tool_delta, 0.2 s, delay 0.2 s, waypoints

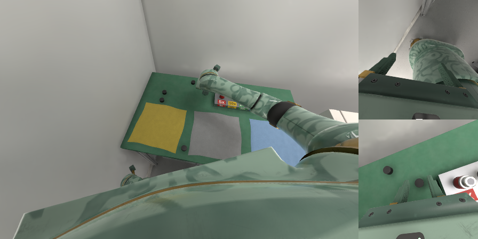R 162 535 497, 18 82 55, 95 0 -32, 46. L -204 792 -2, -1 100 0, 97 1 24, 110. Base. Camera 1351, 0 88 48, 100 0 0

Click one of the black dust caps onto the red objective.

R497500505499499499500 L500500500499500500500 B500500500
